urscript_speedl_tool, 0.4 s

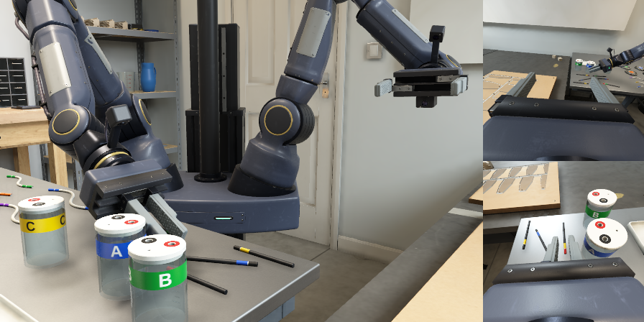R -93 197 519, 67 50 -56, -64 0 -77, 19. L 293 24 740, -54 10 -83, -83 4 55, 110. Camera 1067, 0 19 98, 100 0 0

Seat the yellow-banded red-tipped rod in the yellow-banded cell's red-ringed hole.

speedl(in_tool([-0.062, 0.003, 0.036, 0.00, 0.00, 0.00]), a=5) # right
rq_move(210) # right
speedl(in_tool([0.000, 0.000, 0.000, 0.00, 0.00, 0.00]), a=5) # left
rq_move(0) # left
